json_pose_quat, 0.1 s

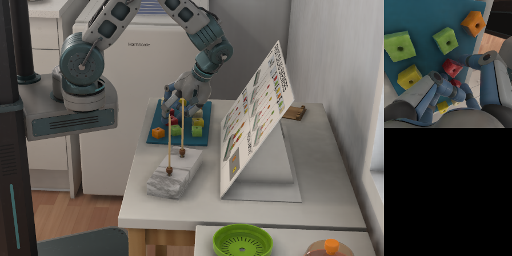R 317 -136 30, -31 33 -89, -27 87 42, 3, tips 0 28 121, 41 0 158, 0 51 158, -14 0 158. Base. Camera -301 -1711 810, 35 83 -43, 92 -38 2
{"arm": {"position": [0.317, -0.136, 0.030], "rotation": [0.128, 0.170, -0.957, -0.195], "gripper": 0.003, "thumb": [0.000, 0.028, 0.121], "index": [0.041, 0.000, 0.158], "middle": [0.000, 0.051, 0.158], "ring": [-0.014, 0.000, 0.158]}, "base": [0.000, 0.000, 0.000]}

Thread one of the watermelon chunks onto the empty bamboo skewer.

{"arm": {"position": [0.316, -0.136, 0.029], "rotation": [0.128, 0.169, -0.958, -0.195], "gripper": 0.004, "thumb": [0.000, 0.029, 0.121], "index": [0.035, 0.000, 0.159]}}
